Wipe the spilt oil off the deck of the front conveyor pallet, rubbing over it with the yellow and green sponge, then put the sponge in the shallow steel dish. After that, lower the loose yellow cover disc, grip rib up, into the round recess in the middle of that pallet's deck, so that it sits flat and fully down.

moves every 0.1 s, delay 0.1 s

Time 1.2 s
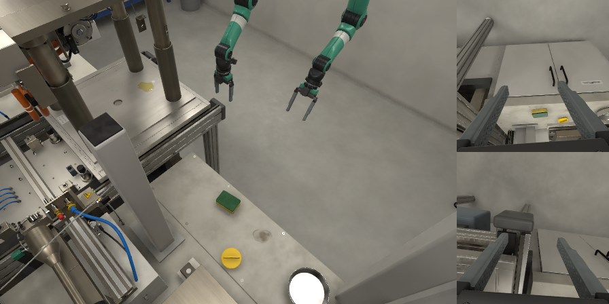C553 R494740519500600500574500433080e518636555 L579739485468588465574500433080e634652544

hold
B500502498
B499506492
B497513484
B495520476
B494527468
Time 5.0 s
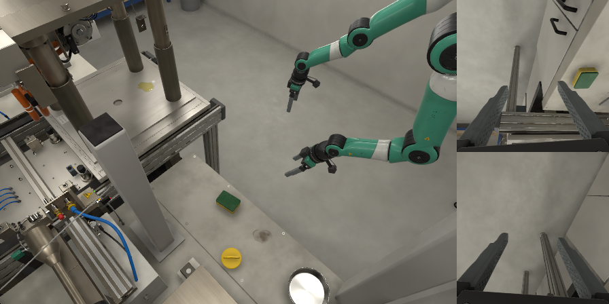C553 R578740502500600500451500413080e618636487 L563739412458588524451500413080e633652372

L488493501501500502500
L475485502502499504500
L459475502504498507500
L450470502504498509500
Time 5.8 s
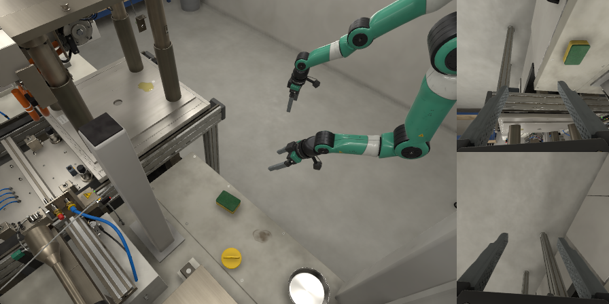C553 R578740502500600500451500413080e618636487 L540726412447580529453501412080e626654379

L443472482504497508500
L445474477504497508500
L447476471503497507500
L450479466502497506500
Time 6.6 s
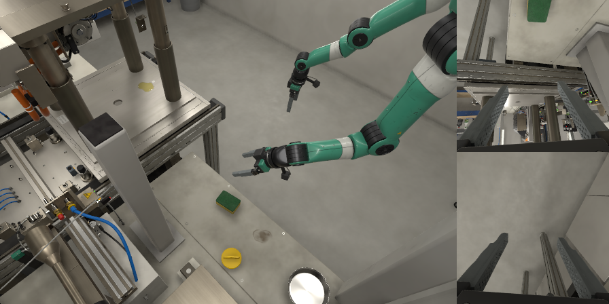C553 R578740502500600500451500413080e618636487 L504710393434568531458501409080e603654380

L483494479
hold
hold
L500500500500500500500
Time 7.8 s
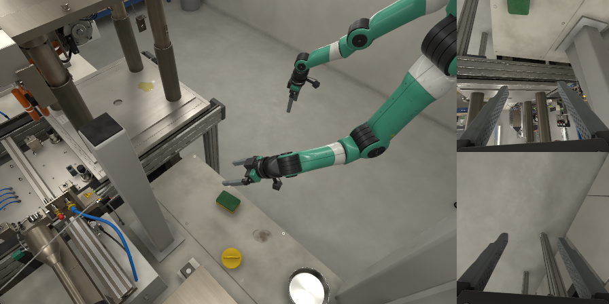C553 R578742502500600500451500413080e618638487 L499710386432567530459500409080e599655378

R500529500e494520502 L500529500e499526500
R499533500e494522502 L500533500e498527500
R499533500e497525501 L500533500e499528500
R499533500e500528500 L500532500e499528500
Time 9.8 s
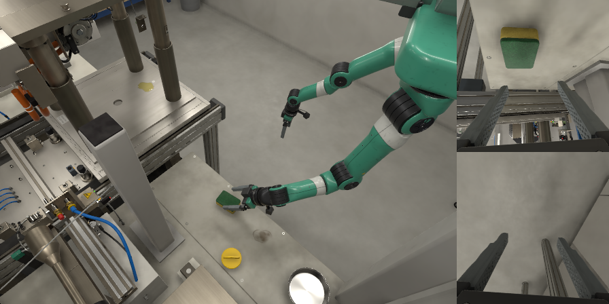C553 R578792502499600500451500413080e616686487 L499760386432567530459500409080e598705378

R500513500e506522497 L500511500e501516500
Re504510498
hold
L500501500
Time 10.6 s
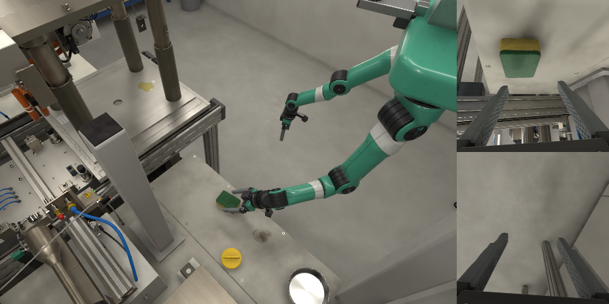C553 R578796502500600500451500413080e618692487 L499764386432567530459500409080e599709378

L494514520498508495500
L493524522497511493500
L496529515496511493500
L500533507496510493500
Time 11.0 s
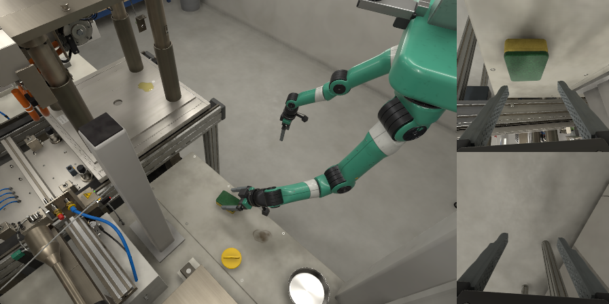C553 R578796502500600500451500413080e618692487 L497769391438571534451500413080e591706378

L502532503496510494500
L502522501497507495500
L501512500
hold
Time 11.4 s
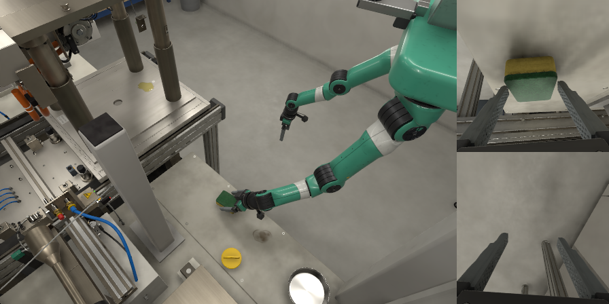C553 R578796502500600500451500413080e618692487 L497779393447576537442500418080e583703377

L500501500500500500475
hold
hold
hold
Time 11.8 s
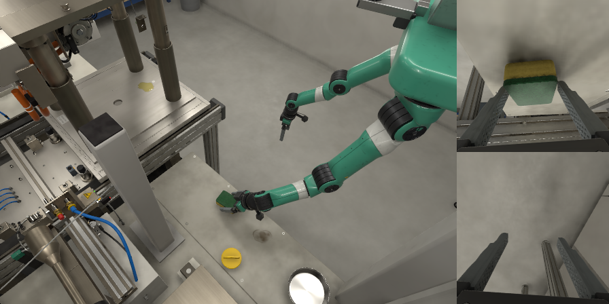C553 R578796502500600500451500413080e618692487 L497779393447576537442500418066e583703377

hold
hold
hold
hold
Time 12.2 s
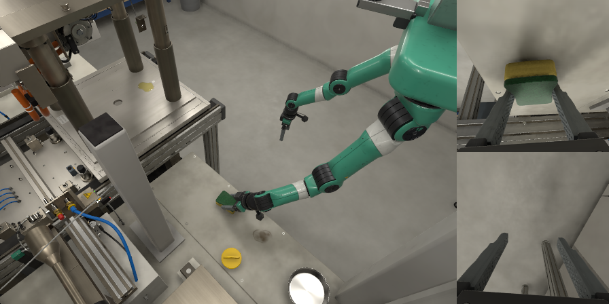C553 R578796502500600500451500413080e618692487 L497779393447576537442500418056e583703377

L500488500501496502497
L500475499503492505500
L503465495504486507500
L509463490504482507500
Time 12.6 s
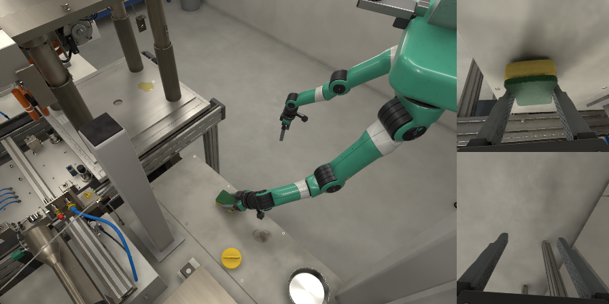C553 R578796502500600500451500413080e618692487 L497774392443574536447500415054e590706378

L517468483503479506497
L524474478502477504500
L529479474501477503500
L531482473501476503500
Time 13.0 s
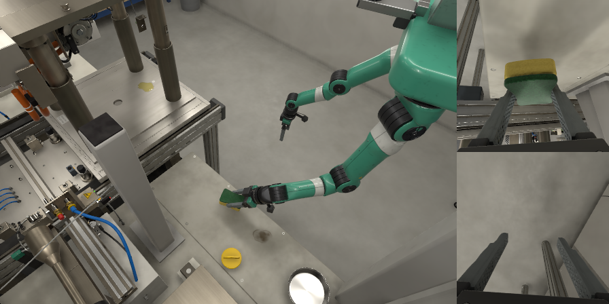C553 R578796502500600500451500413080e618691487 L503764387432570522469500405053e607710381

L534483472501476502500
L536485471500476502500
L539486470500476502500
L542488470500476502500
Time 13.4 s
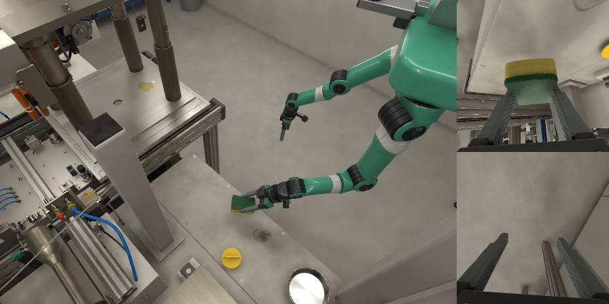C553 R578796502500600500451500413080e618691487 L515758377427568503496500400053e622710383

L545489469500476502500
L547490469500477501500
L549491468499477501500
L549492469499477501500
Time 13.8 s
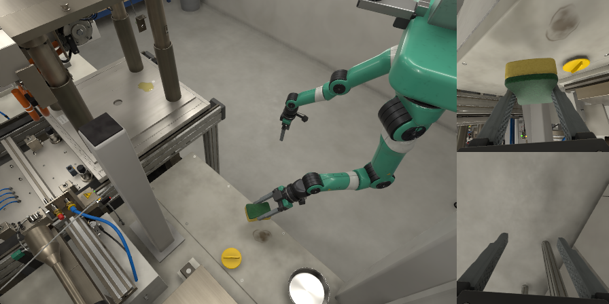C553 R578796502500600500451500413080e618691487 L530755367427567484523500403053e637708384

L544493472499479501500
L536494477500483501500
L522496485500489500500
hold
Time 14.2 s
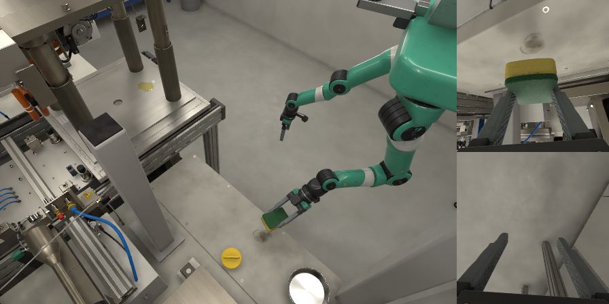C553 R578796502500600500451500413080e618691487 L544752358432566467544501410053e647704385

L503500498499498500500
hold
hold
hold
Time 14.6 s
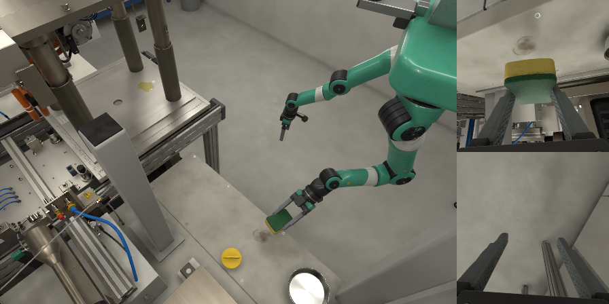C553 R578796502500600500451500413080e618692487 L546752357434566465547500412053e647704384

hold
R500498500 L500498500
R500493500e500494500 L500493500e500493501
R500485500e500485500 L500485500e500485501
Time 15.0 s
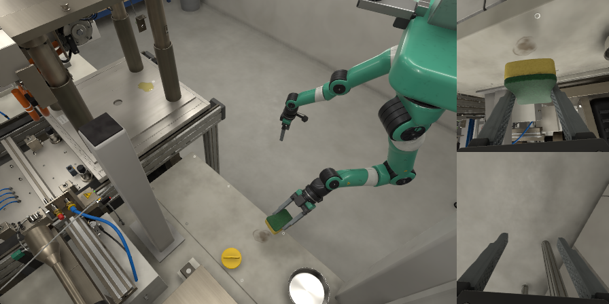C553 R578796502500600500451500413080e618692487 L546752357434566465547500412053e647703384

R500477500e501478500 L500477500e500477501
R500469500e497471501 L500470500e500474501
R501467500e496468502 L500467500e500472501
R501467500e495467502 L500468500e500471501
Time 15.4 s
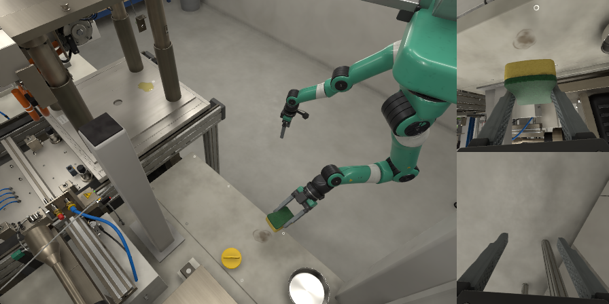C553 R577788502501600500451500413080e618683487 L546743357433566465547500412053e647695384

R501468499e497468501 L500470500e500472501
R501469499e498469501 L500471500e500472501
R501469499e499470500 L500471500e500472501
R502470500e499471500 L500471500e500472501
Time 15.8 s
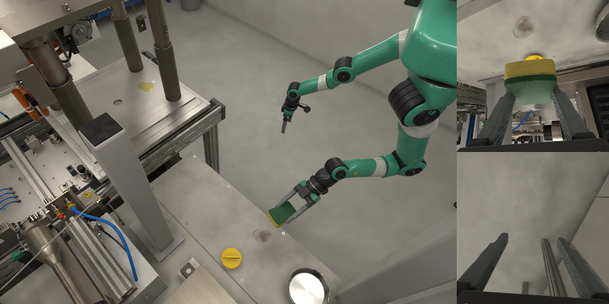C553 R577777502501600500451500413080e617672487 L546733357434566465547500412053e647685384

R502470500e499471500 L500471500e500472501
R502471499e501472500 L500472500e500472501
R501475499e506477498 L500476500e499472501
R501483499e503481499 L500484500e499478501
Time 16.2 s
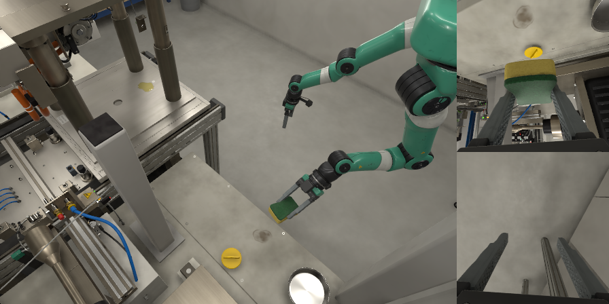C553 R577768502501600500451500413080e618663487 L546723357434566465547500412053e647675384

Re501489500
R500497500
Re500500500
hold
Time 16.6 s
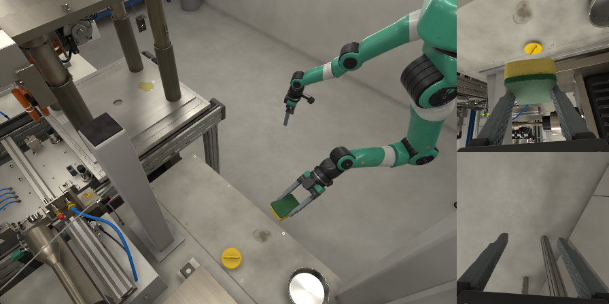C553 R578764502500600500451500413080e618660486 L546721357434566465547500412053e647672384

L500499500
hold
hold
B502498499
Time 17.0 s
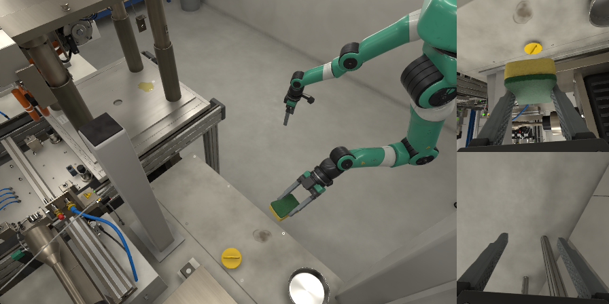C553 R578764502500600500451500413080e618660487 L546720357434566465547500412053e647672384

B507495497
B514490495
B521485493
B527480490
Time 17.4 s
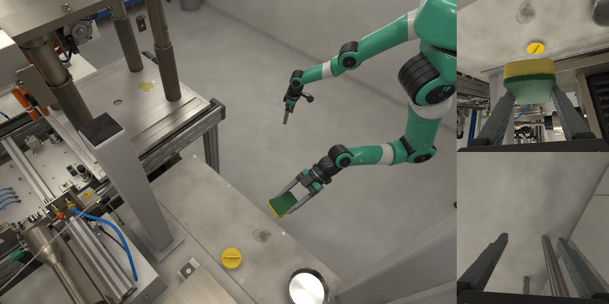C553 R577764507500600500450500414080e616660492 L543720362433566465546500411053e644672390

B533475488
B538471486
B543468484
B547465482
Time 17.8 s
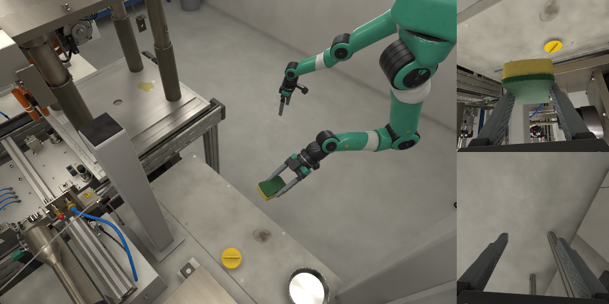C553 R573764525500600500447500415080e612660511 L534720382432566468543500410053e635672407

B551462481
B554459480
B557457479
B559456478
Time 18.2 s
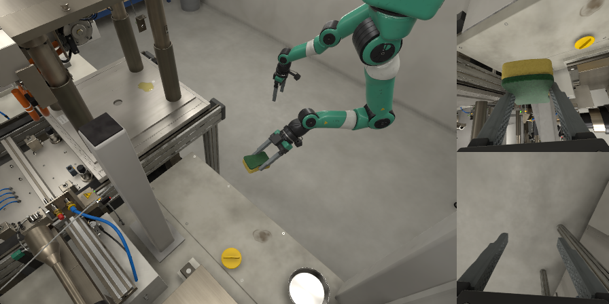C553 R568764553500600500442500419080e606660537 L522720412430566472538500407053e624672432

B560455477
B560454477
B560454477
B559455478
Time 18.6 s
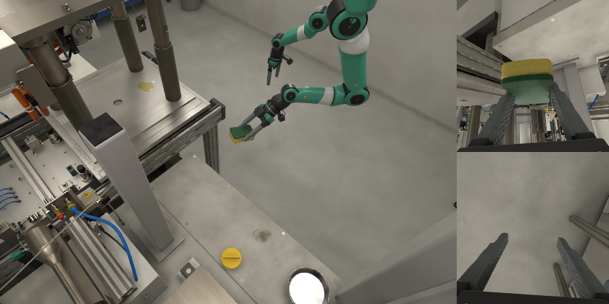C553 R564764587500600500437500422080e601660568 L509720449429566476531500405053e612672462

B558456478
B556458479
B553460480
B549463482
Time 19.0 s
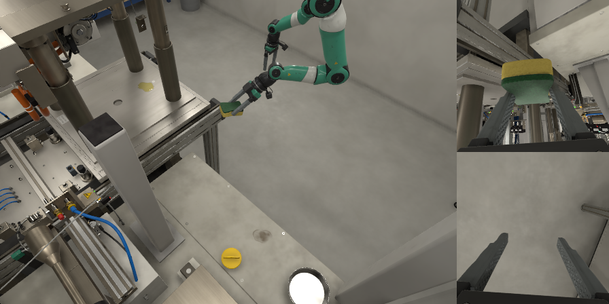C553 R563764619500600500432500427080e599660597 L499720485427566481526500403053e603672491

B545467483
B540470485
B535474487
B529478489
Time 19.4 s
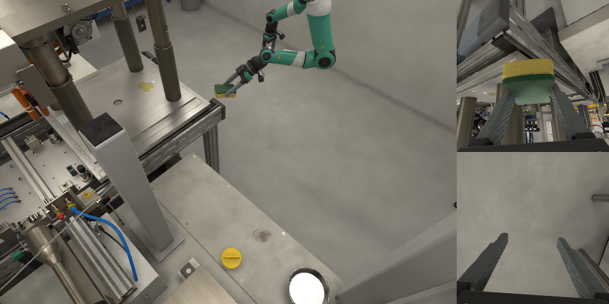C553 R563764643500600500429500430080e598660618 L493720512426566484521500402053e598672512

B524483491
B518487493
B511492496
B505496498
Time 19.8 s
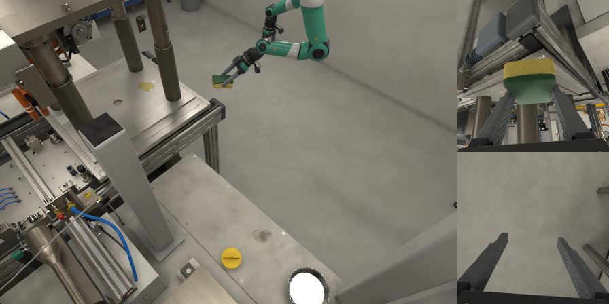C553 R564764655500600500427500432080e598660628 L491720526426566486519500402053e596672522

B506499500
B516500500
B529500500
B540499500
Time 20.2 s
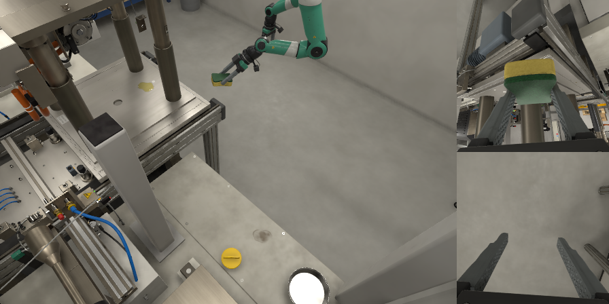C553 R562764658500600500427500432080e594660633 L489720529426566486518500402053e592672526

B550499500
B558498500
B564498500
B568498500
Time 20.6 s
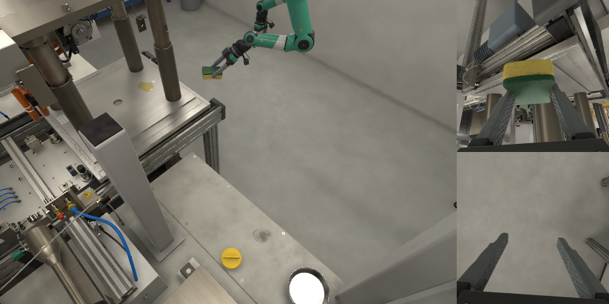C553 R547764674500600500427500432080e579660650 L474720545426566486518500402053e577672543

B570499500
B569499500
B566498500
B561498500
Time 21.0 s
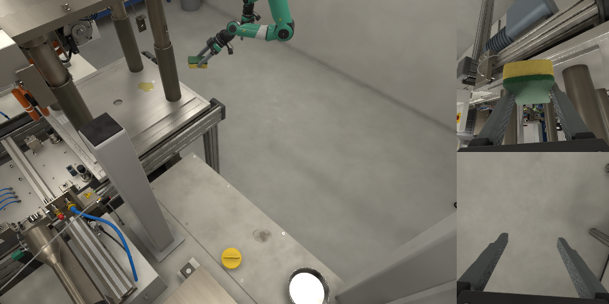C553 R528764695500600500427500432080e560660671 L455720566426566486518500402053e558672564

B554499500
B545499500
B535499500
B524499500
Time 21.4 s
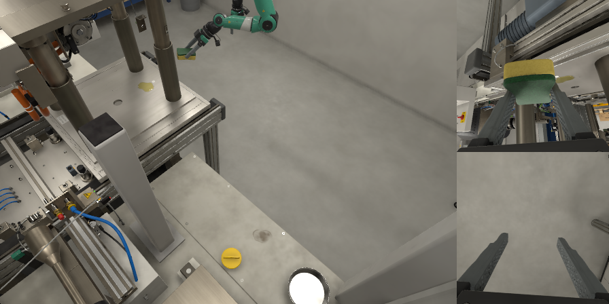C553 R514764711500600500427500432080e547660685 L441720582426566486518500402053e545672579

B512500500
hold
hold
hold
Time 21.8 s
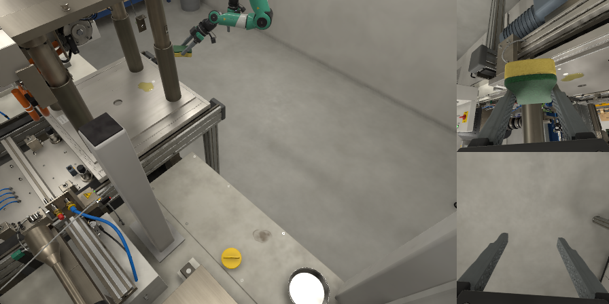C553 R511764715500600500427500432080e545660688 L438720586426566486518500402053e543672581

hold
hold
L489501491500496501500
L477503481499491502500
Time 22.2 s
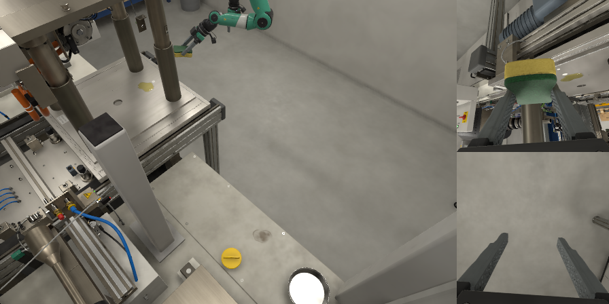C553 R511764714500600500427500432080e545660688 L438720585426566485519500402053e542672581

L462505469499486503500
L455506462499482503500
L453508455499481503500
L454509452499480502500
